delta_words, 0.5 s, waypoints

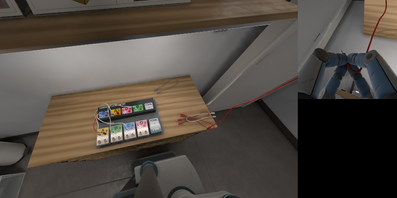R 399 175 177, 24 76 61, -83 -16 53, 5, tips 0 -12 155, 12 0 158, 0 12 157, -11 0 158. Base. Head 78 60. Camera 695, 0 87 50, 100 0 0

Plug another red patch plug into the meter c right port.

R right 3 down 7 near 11 tipnear 19 ccw 31 tipright 25 close 5t500526481i456500461m500459464r544500461 B500500500
